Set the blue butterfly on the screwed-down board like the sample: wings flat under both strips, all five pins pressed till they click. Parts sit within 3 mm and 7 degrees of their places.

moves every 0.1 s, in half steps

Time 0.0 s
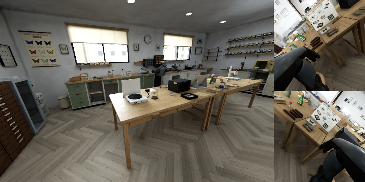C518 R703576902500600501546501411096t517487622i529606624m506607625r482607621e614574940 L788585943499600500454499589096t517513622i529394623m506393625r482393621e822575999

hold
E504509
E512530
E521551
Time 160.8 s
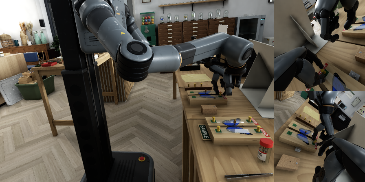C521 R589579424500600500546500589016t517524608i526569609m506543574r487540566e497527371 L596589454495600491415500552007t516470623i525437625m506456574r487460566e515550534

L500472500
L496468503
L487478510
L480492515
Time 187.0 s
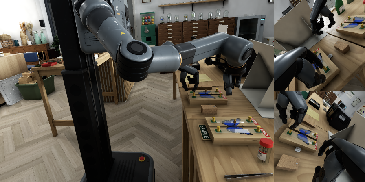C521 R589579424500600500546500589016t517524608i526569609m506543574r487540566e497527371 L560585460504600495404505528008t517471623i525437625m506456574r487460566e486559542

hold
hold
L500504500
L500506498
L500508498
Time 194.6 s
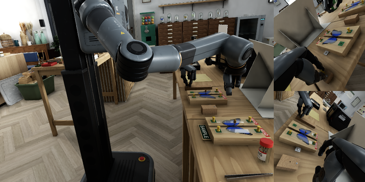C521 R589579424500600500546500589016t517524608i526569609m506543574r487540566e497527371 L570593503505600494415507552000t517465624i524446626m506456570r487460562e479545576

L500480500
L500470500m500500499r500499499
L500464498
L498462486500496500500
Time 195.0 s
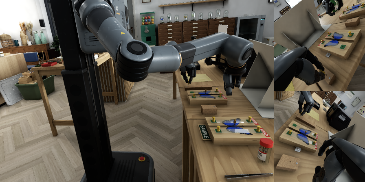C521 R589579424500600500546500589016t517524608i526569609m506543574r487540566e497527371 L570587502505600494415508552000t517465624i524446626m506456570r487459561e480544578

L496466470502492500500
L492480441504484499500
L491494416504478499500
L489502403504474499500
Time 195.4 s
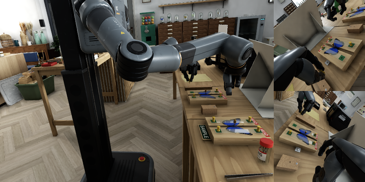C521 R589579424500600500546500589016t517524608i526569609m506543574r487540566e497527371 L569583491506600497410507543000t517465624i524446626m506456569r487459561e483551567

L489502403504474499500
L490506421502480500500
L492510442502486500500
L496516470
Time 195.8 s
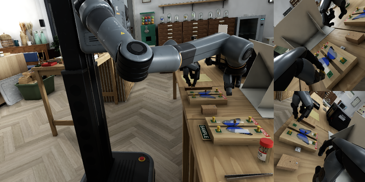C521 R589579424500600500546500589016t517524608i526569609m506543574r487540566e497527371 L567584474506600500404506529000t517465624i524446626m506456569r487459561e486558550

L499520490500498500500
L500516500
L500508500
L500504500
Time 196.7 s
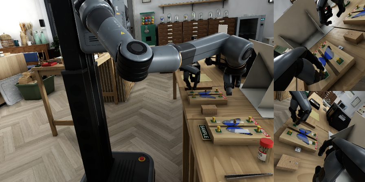C521 R589579424500600500546500589016t517524608i526569609m506543574r487540566e497527371 L566588473506600500404506528000t517465624i524446626m506456569r487459561e486558549

L498502502
hold
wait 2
L500502500
L500506500
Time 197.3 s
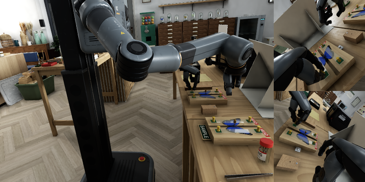C521 R589579424500600500546500589016t517524608i526569609m506543574r487540566e497527371 L566588473506600500404506528000t517465624i524446626m506456569r487459561e486558550

L500508500
L500508500
L500508500
L498508500
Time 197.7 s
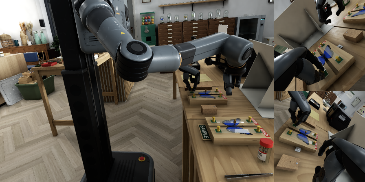C521 R589579424500600500546500589016t517524608i526569609m506543574r487540566e497527371 L566590473506600500404506528000t516464624i524446626m506456569r487459561e485558550

hold
L500504500
hold
hold
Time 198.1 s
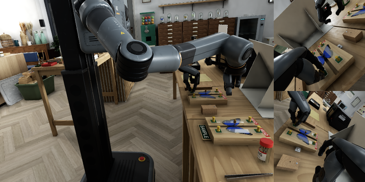C521 R589579424500600500546500589016t517524608i526569609m506543574r487540566e497527371 L566590473506600500404506528000t516464624i524446626m506456569r487459561e485558550

hold
hold
L500500498
Lt502497499i500504498
Lt501499500i500501500
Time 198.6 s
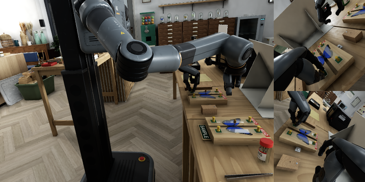C521 R589579424500600500546500589016t517524608i526569609m506543574r487540566e497527371 L566590473506600500404506528000t516464624i524447625m506456569r487459561e485558549

Lt500501500i500499500
Lt500501500i500499500
Lt500502500i500498500
Lt500503500i500497500
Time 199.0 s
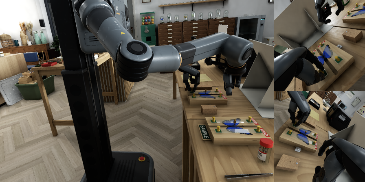C521 R589579424500600500546500589016t517524608i526569609m506543574r487540566e497527371 L566590473506600500404506528000t516466624i524445626m506456569r487459561e485558549

Lt500505500i501493500m500500501r500500501
Lt500505500i501492500m500500503r500501503
Lt500502500m500500504r500501504
Li500498500m500500504
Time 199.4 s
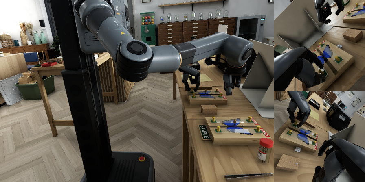C521 R589579424500600500546500589016t517524608i526569609m506543574r487540566e497527371 L566590473506600500404506528008t516471624i525437626m506456572r487460564e485558549

Lr500500502
hold
L500498500r500500501
L500486500
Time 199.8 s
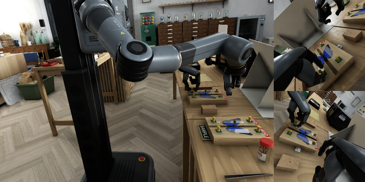C521 R589579424500600500546500589016t517524608i526569609m506543574r487540566e497527371 L566590473506600500404506528008t516471624i525437626m506456574r487460566e485558549

L498472500
L491470505
L483478512e496498515
L482492515
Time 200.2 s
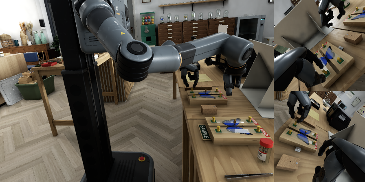C521 R589579424500600500546500589016t517524608i526569609m506543574r487540566e497527371 L564584474506600500404506528008t516471624i525437626m506456574r487460566e485558551

L483500512
L489502508
L496502503
hold
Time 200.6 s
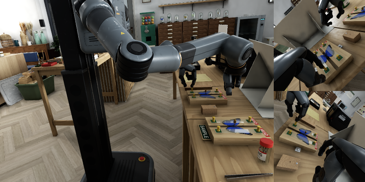C521 R589579424500600500546500589016t517524608i526569609m506543574r487540566e497527371 L562585475506600500404506528008t516471624i525437626m506456574r487460566e483558553

hold
L500504500
L502508500
L500508500
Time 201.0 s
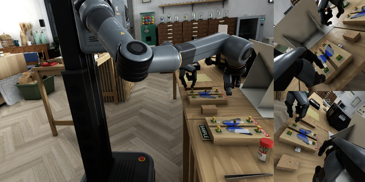C521 R589579424500600500546500589016t517524608i526569609m506543574r487540566e497527371 L563586475506600500404506528008t516471624i525437626m506456574r487460566e483558552

L498508500
L498512500i500500499
L498516502
L496518503
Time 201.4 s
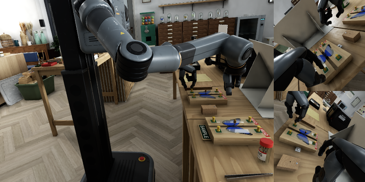C521 R589579424500600500546500589016t517524608i526569609m506543574r487540566e497527371 L562587475507600499404507528006t516471624i525439624m506456574r487460566e483558553

L496520503
L498520502i500496502
L498522502
Li500494502
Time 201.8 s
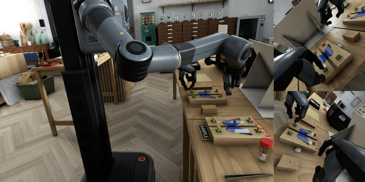C521 R589579424500600500546500589016t517524608i526569609m506543574r487540566e497527371 L562587475508600499404508528006t516471624i525441624m506456574r487460566e482557553

hold
Li501493502
Li501492503
L498520502
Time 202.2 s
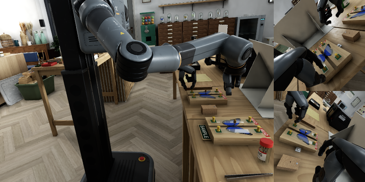C521 R589579424500600500546500589016t517524608i526569609m506543574r487540566e497527371 L562587475508600499404508528007t516471624i525437625m506456574r487460566e482558553

Li500494502
hold
hold
hold
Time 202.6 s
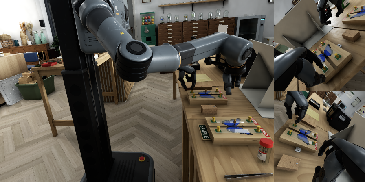C521 R589579424500600500546500589016t517524608i526569609m506543574r487540566e497527371 L562587475508600499404508528008t516471624i525436625m506456574r487460566e482558553

L498508502
L498494502t501502500i501493501
L500472502t500507499i501488500
L502448502t500511499i501488499
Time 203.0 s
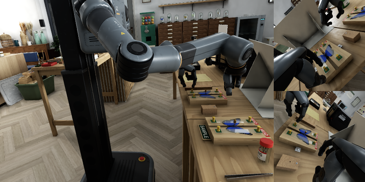C521 R589579424500600500546500589016t517524608i526569609m506543574r487540566e497527371 L562584476506600500404506528017t517475623i526427626m506456574r487460566e482558553

L510442511502510500500t500509500i501495499
L519446522502522502500i500501499
L528466531503530504500i500503500
L535482534501534504500
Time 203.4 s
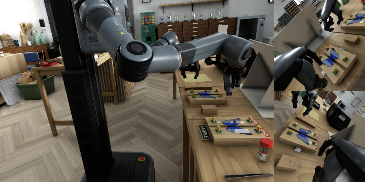C521 R589579424500600500546500589016t517524608i526569609m506543574r487540566e497527371 L566574480505600500410504544025t517482624i526425625m506456574r487460566e488556556

L535492536500536502500e533470552
L533492536502536502500
L533494534502536502500
L535494534500536502500
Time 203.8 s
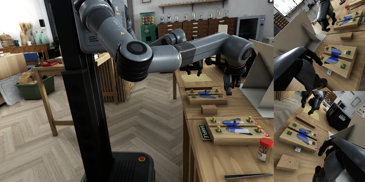C521 R589579424500600500546500589016t517524608i526569609m506543574r487540566e497527371 L574573488504600500425503566024t517482624i526426625m506456574r487460566e495549567

L535494536501536504500
L533494536501534504500
L533494534501534504500
L533496534500534502500
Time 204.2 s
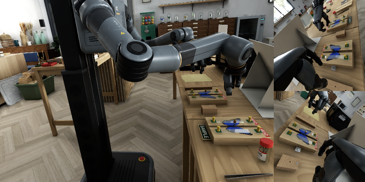C521 R589579424500600500546500589016t517524608i526569609m506543574r487540566e497527371 L581571495501600500444501583024t517482624i526426625m506456574r487460566e503541574

L530496528500532502500
L523496523500524502500
L514496514500514502500
hold
